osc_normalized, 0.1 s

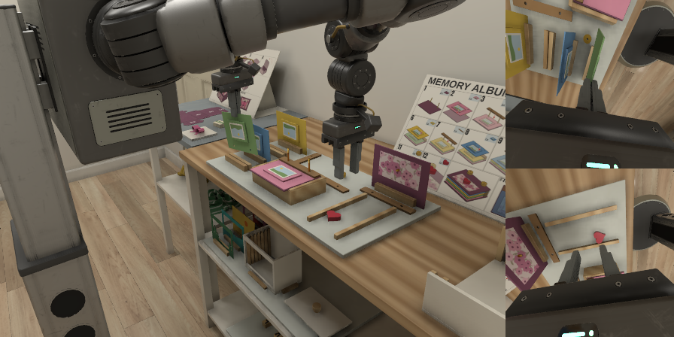R 478 -238 133, 0 0 -100, -100 0 0, 36. L 437 169 186, 4 3 -100, -100 -7 -4, 1. Base. Camera -115 -812 512, 47 78 -41, 84 -54 -5

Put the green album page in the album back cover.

[0.000, 0.000, 0.000, 0.000, 0.000, 0.000, 0.35, -0.001, -0.082, 0.047, -0.180, -0.003, 0.096, 1.00, 0.000, 0.000, 0.000]
